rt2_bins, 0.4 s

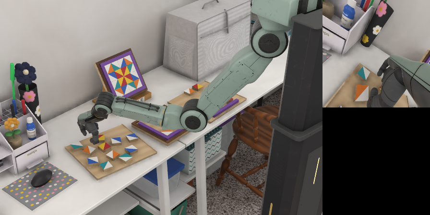R 648 372 49, 0 -1 -100, 100 -5 0, 26, tips 22 25 129, 22 88 131, 8 52 89, -13 49 80. Base. Camera -896 1241 1283, 66 -54 -53, -63 -78 1

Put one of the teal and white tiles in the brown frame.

0 144 164 117 128 128 121 197 128 128 128 128 128 128 128 128 128 128 128 128 128 128 128
